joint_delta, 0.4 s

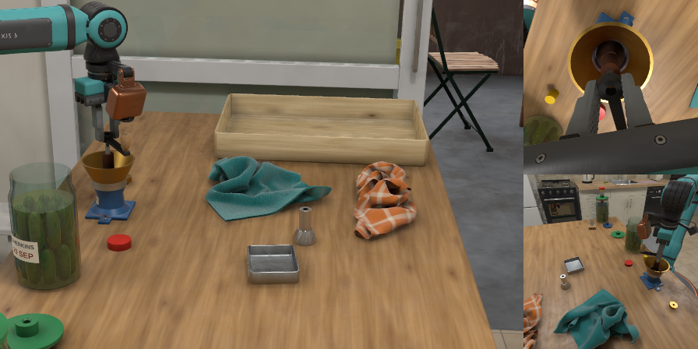R joints -46 -26 118 0 88 82, 291 242 176, 0 0 -100, 58 81 0, 24. Camera 1017 -1317 767, -23 90 -37, 97 25 1

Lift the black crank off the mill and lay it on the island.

R591533498497469489476
